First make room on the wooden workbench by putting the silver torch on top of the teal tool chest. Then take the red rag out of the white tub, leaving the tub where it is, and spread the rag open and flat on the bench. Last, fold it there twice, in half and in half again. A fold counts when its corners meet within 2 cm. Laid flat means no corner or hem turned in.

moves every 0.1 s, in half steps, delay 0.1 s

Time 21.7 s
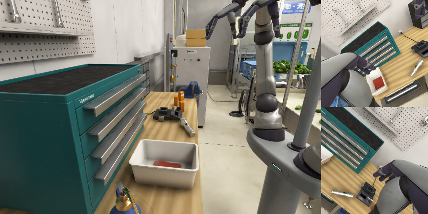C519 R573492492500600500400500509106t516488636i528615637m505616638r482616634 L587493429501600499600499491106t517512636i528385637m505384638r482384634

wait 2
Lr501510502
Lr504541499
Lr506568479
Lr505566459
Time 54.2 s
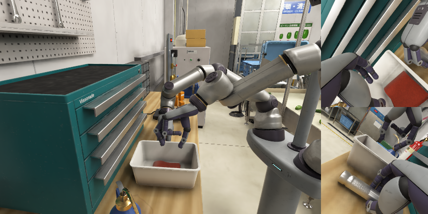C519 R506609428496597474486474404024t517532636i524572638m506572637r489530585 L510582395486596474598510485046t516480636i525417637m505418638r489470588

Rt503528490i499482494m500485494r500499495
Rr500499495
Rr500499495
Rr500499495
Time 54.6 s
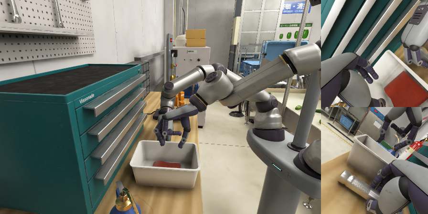C519 R506609428496597474486474404023t517533636i524572638m506571637r489528578 L510582395486596474598510485046t516480636i525417637m505418638r489470588

R500494500r500499495
R500474503
R501450506r500500497
R502434507500502500500
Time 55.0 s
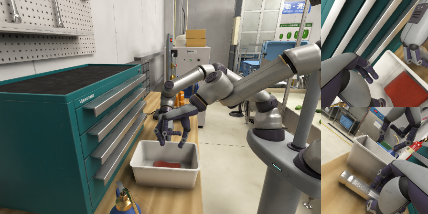C519 R506606429496597474486474404023t517533636i524572638m506571637r489527572 L510582395486596474598510485046t516480636i525417637m505418638r489470588

R503428510500504500500
R500426513499508502500
R499422512496512502500
R496412515495518504500
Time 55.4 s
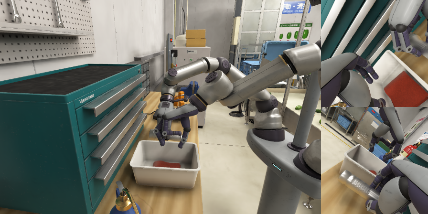C519 R506590431494596474482473405023t517533636i524572638m505571637r489527571 L510582395486596474598510485046t516480636i525417637m505418638r489470588

R495408519494524505500
R495404519494528505500
R495406519494530505500
R495406519492530507500
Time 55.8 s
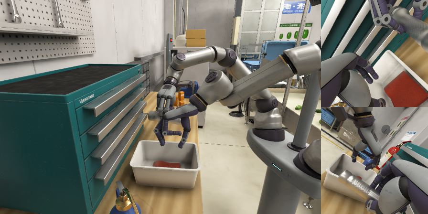C519 R505572434487595471468469411023t517533636i524572638m505571637r489527571 L510582395486596474598510485046t516480636i525417637m506418638r489470588

R495406519492530507500
R494404518491530505500
R495404519491528505500
R495406519494528505500
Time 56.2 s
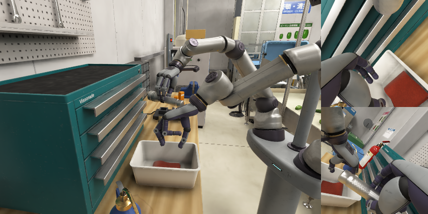C519 R503549439476592469448461424023t517533636i524572638m505571637r489527571 L510582395486596474598510485046t516480636i525417637m506418638r489470588

R494404518494530505500
R491406518492530507500
R488410519492530507500
R480414520491532508500
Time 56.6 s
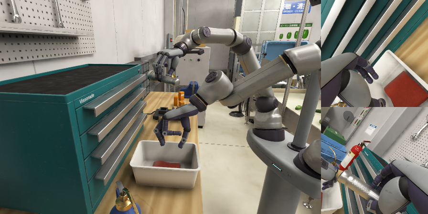C519 R501528443465589471435455439023t517532636i524572638m506571637r489527571 L510582395486596474598510485046t516480636i525417637m506418638r489470588

R464422523491534511500
R449440523492532514500
R436456524492530517500t501529489i499483495
R428474525492528517500
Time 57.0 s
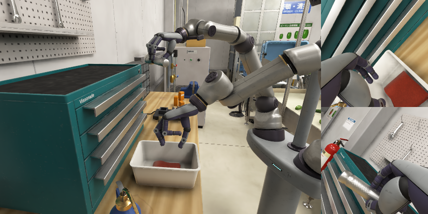C519 R492513448452584476426446459023t517532636i524572638m506571637r489527571 L510582395486596474598510485046t516480636i525417637m506418638r489470588

R420488524495526516500
R416498523495526516500
R414500522494524518500
R416500520494524518500
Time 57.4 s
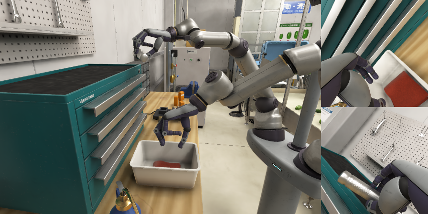C519 R474511453438577483427436477023t516532636i524571638m505571637r489527571 L510582395486596474598510485046t516480636i525417637m506418638r489470588

R417500522495524516500
R430506519496518515500
R441514514497514513500
R454522510
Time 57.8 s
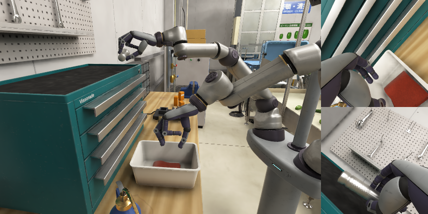C519 R457512458428569490432428490023t516532636i524571638m506571637r489527571 L510582395486596474598510485046t516480636i525417637m505418638r489470588

R468530505499504504500
R478530506
R482532504
R490520500
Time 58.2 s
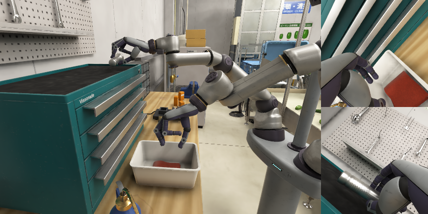C519 R450518459426567492434426493023t516532636i524571638m506571637r489527571 L510582395486596474598510485046t516480636i525417637m506418638r489470588

hold
hold
hold
R500500500
R500506500
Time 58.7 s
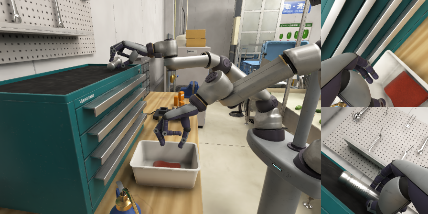C519 R449520459426567492434425493023t516532636i524571638m505571637r489527571 L510582395486596474598510485046t516480636i525417637m506418638r489470588

R502510501
R502510501
R500510500
R500498500
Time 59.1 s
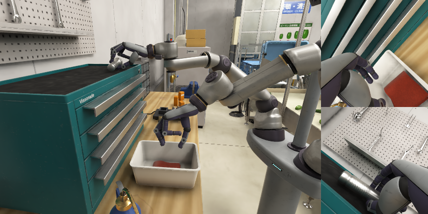C519 R450521459426566492434425493022t516533636i524572638m505572637r489527571 L510582395486596474598510485046t516480636i525417637m506418638r489470588

Rt503527490
hold
hold
hold
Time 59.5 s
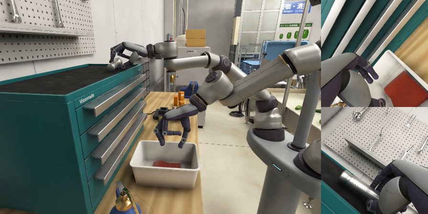C519 R450521459426567492434425493023t516533636i524572638m505572637r489527571 L510582395486596474598510485046t516480636i525417637m505418638r489470588

hold
Rt502521493i499487496m500489496
R498498499t500507498i500496499m500496499
R498496499t500499500i500501500m500501500
R503492500
R512478501500500503500i500501500m500501500
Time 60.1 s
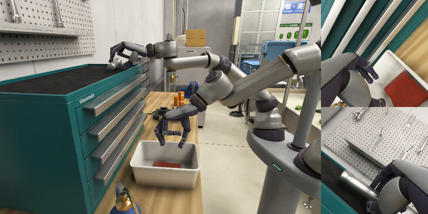C519 R450520459426567492434425493027t516530636i524573638m505573638r489527571 L510582395486596474598510485046t516480636i525417637m505418638r489470588

R523460503499500507500t500500499i500501500m500502500
R529454502498500509500t500495500i501505500m500505500r500500505
R534456501499500507500t500490501i501509500m500509500r500501510
R549468495499500502500m500507500r500502510
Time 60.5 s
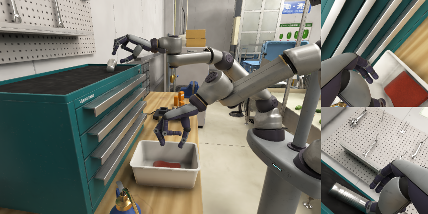C519 R454512459422563492438422493032t516528636i525576638m505576638r489527574 L510582395486596474598510485046t516480636i525417637m505418638r489470588

R567482489499500494500r500502510
R582496483503500487500r500502507
R593506481504498482500r500501505
R593514489504494475500r500501503
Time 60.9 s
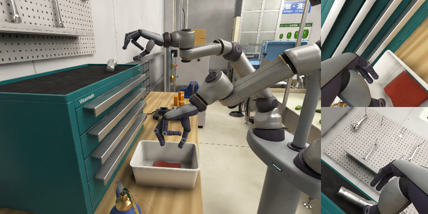C519 R473509456427568492433427492045t516521637i525582638m506582638r489530587 L510582395486596474598510485046t516480636i525417637m505418638r489470588

R584524500506490469500
R571530507509486469500
R556530513511484470500
R545532514508482471500
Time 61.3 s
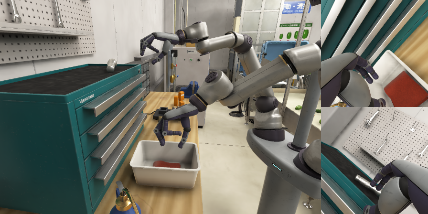C519 R488514457442581491421441483045t516521637i525582638m506582638r489530588 L510582395486596474598510485046t516480636i525417637m506418638r489470588

R539534518508482471500
R534536521511480470500
R531536522511480470500
R530538521509478472500
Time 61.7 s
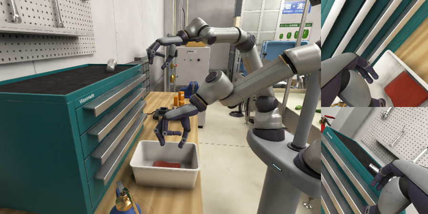C519 R498523462464593490414463466045t516521637i525582638m505582638r489530588 L510582395486596474598510485046t516480636i525417637m506418638r489470588

R531540522509478472500
R532542525508476473500
R534544524507476475500 L500504500
R538548530504474475500 L496522495500498500500
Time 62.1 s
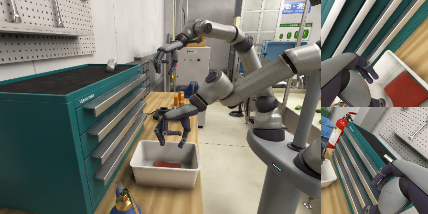C519 R506533467485598491416483449045t516521637i525582638m505582638r489530588 L510582395486596474598510485046t516480636i525417637m505418638r489470588

R541548529503472477500 L493546489
R544552534500470480500 L491564485500496500500
R546556536498470483500 L491570485500496500500
R550562539494468488500 L493562487
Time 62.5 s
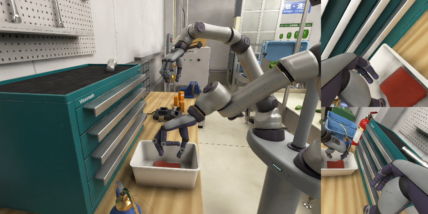C519 R516544474502599490428494431045t516521637i525582638m505582638r489530588 L508595392487596474599510487046t516480636i525417637m506418638r489470588

R550562539490468490500 L494548488500498500500
R550558539489470491500 L496536492
R547558534491472493500 L495534491
R539544528492476494500 L496532489
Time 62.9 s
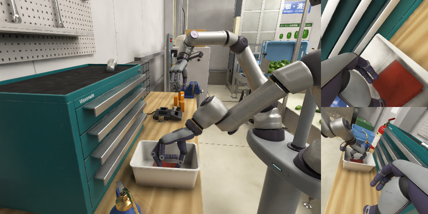C519 R526556481510598484443492418045t516521637i525582638m506582638r489530588 L508603390487596473599510488046t516480636i525417637m506418638r489470588

R525532520495482494500 L496528492
R513518510 L498516496
hold
hold
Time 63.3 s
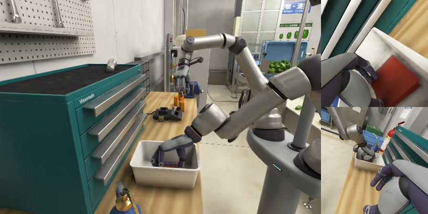C519 R531562485514597482452491413045t516521637i525582638m506582638r489530588 L507608388487596473599510488046t516480636i525417637m506418638r489470588

hold
L500500500i500500501
L500504500
L498506499
L498508499
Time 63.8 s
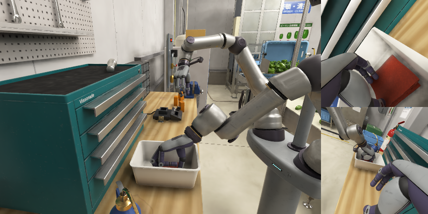C519 R531561485515597482452491413045t516521637i525582638m505582638r489530588 L507608388487596474599510488046t516480636i525417638m505418638r489470588

L500508497
L500508497
hold
hold
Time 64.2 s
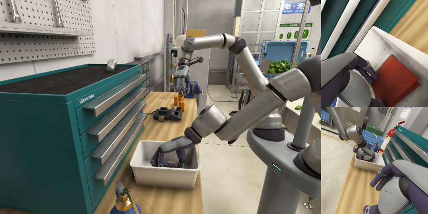C519 R531561485515597482452491413045t516521637i525582638m505582638r489530588 L506609388487596474599511488046t516480636i525417638m505418638r489470588

Lt500498500i500504499m500503500
Lt500496500i499506499m500505500
L501508498m500505500
Lt500496500i500504500m500505500
L498508499t500496500i500503500m500505500
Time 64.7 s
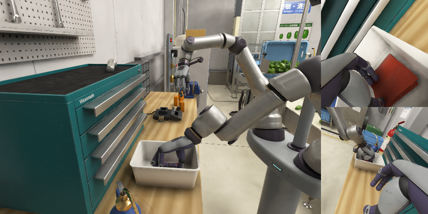C519 R531561485515597482452491413045t516521637i525582638m505582638r489530588 L507609388487596474599510488037t516477636i525423637m505424638r489470588

Li500503500m500505500
Lt501496500i500503500m500505500
L501508498t501496500i500503500m500505500
Lt501495500i500504500m500505500
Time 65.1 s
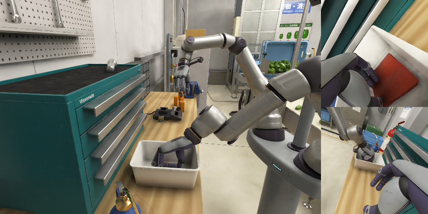C519 R531561485515597482452491413045t516521637i525582638m506582638r489530588 L506609388487596473599510488030t515474637i525426638m506430638r489470588

Lm500505500
Lt502495500i500504500m500505500
Lt502495500i500505500m500505500
Lt502494500m500505500
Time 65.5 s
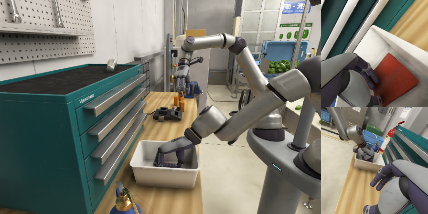C519 R531561485515597482452491413045t516521637i525582638m505582638r489530588 L507609388487596473599510488023t515472637i524429638m505437638r489470588

L498510499t502494500i499506500m500505500
Lt502498500i499506500m500505500
L500508500i499506500m500505500
Li499508499m500505500
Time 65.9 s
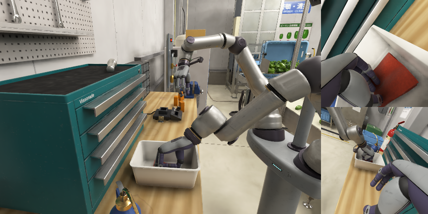C519 R531561485515597482452491413045t516521637i525582638m506582638r489530588 L506609388487596473599510488016t515471637i524433639m505443638r489470588

Li500504499m500505500
Lt503487498i499508498m500504498r500500498
Lt504477494i499512496m500507495r500501495
L500510500t505469490i499516494m500510493
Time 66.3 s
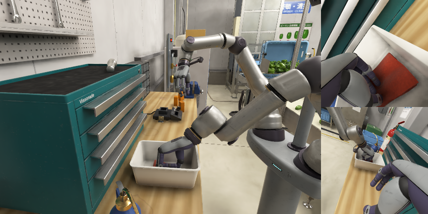C519 R531561485515597482452491413045t516521637i525582638m505582638r489530588 L506609388487595473599510488003t515464636i523438638m505450636r489470586

Lt504475491i499515494r500501495
Lm500508496r500501495
Lr500501495
Li499510496m500508496r500501495
